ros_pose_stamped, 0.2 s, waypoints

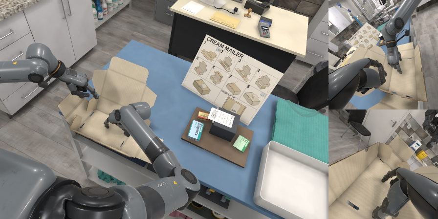R 533 -33 878, 7 0 -100, 12 99 1, 50, tips 15 1 124, 28 93 124, 6 44 74, -13 40 65. L 520 119 1045, -3 3 -100, -57 82 4, 0, tips 35 -77 95, 30 -110 121, 6 -40 64, -13 -38 59. Base. Camera 15 -315 1767, 62 10 -78, 31 -94 12
right_pose: {position: {x: 0.5329, y: -0.0331, z: 0.8783}, orientation: {x: 0.061, y: 0.998, z: 0.001, w: 0.034}}
right_gripper: {position: 0.0505}
right_thumb: {thumb_x: 0.0150, thumb_y: 0.0013, thumb_z: 0.1236}
right_index: {index_x: 0.0278, index_y: 0.0929, index_z: 0.1242}
right_middle: {middle_x: 0.0056, middle_y: 0.0437, middle_z: 0.0736}
right_ring: {ring_x: -0.0132, ring_y: 0.0404, ring_z: 0.0650}
left_pose: {position: {x: 0.5202, y: 0.1187, z: 1.0447}, orientation: {x: 0.300, y: -0.954, z: -0.019, w: 0.009}}
left_gripper: {position: 0.0000}
left_thumb: {thumb_x: 0.0352, thumb_y: -0.0768, thumb_z: 0.0947}
left_index: {index_x: 0.0295, index_y: -0.1102, index_z: 0.1208}
left_middle: {middle_x: 0.0056, middle_y: -0.0402, middle_z: 0.0645}
left_ring: {ring_x: -0.0130, ring_y: -0.0377, ring_z: 0.0593}
base: {forward: 0.0000, left: 0.0000, turn_left: 0.000}

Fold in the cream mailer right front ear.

right_pose: {position: {x: 0.5308, y: -0.0372, z: 0.8642}, orientation: {x: 0.062, y: 0.998, z: -0.008, w: 0.030}}
right_gripper: {position: 0.0485}
right_thumb: {thumb_x: 0.0169, thumb_y: 0.0021, thumb_z: 0.1242}
right_index: {index_x: 0.0278, index_y: 0.0905, index_z: 0.1248}
right_middle: {middle_x: 0.0056, middle_y: 0.0437, middle_z: 0.0733}
right_ring: {ring_x: -0.0132, ring_y: 0.0404, ring_z: 0.0651}
left_pose: {position: {x: 0.5271, y: 0.1042, z: 1.0365}, orientation: {x: 0.139, y: -0.990, z: -0.005, w: 0.006}}
left_thumb: {thumb_x: 0.0349, thumb_y: -0.0770, thumb_z: 0.0940}
left_index: {index_x: 0.0298, index_y: -0.1103, index_z: 0.1200}
left_middle: {middle_x: 0.0056, middle_y: -0.0402, middle_z: 0.0644}
left_ring: {ring_x: -0.0133, ring_y: -0.0377, ring_z: 0.0601}
